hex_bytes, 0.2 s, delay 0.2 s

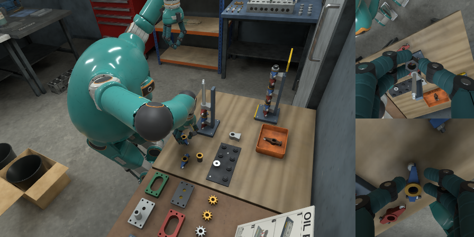R -38 740 673, -9 99 10, -90 -4 -43, 23, tips 0 -21 146, 12 20 147, -12 19 147. L -49 410 910, -2 100 0, 82 1 57, 7, tips 0 12 145, 12 -12 145, -12 -13 147. Base. Camera 780, -7 68 73, 100 10 0

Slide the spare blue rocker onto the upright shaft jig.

8127F786B800800800E9A80080D8008007E78018007F3800800800800800800800FFF800800800800800800800800800800800800
